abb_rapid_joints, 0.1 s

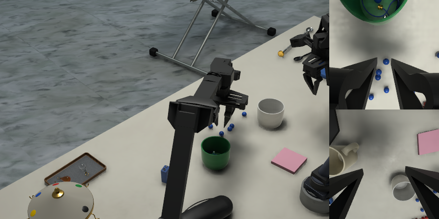R joints 61 -12 114 2 79 58, 193 -217 171, -4 1 -100, -4 100 1, 66. L joints 56 39 61 1 81 -7, 351 32 70, -2 0 -100, 89 46 -2, 22. Camera -512 868 1047, 64 -47 -61, -62 -79 -5
T_ROB_R: MoveAbsJ [60.5,-12.4,113.8,2.4,79.3,57.9], vmax, fine, tool0;
T_ROB_R: g_MoveTo 66.0;
T_ROB_L: MoveAbsJ [56.0,38.7,61.1,0.9,81.1,-6.6], vmax, fine, tool0;
T_ROB_L: g_MoveTo 21.5;

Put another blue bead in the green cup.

T_ROB_L: MoveAbsJ [55.9,44.2,55.6,0.8,81.5,-6.5], vmax, fine, tool0;
T_ROB_L: g_MoveTo 21.3;
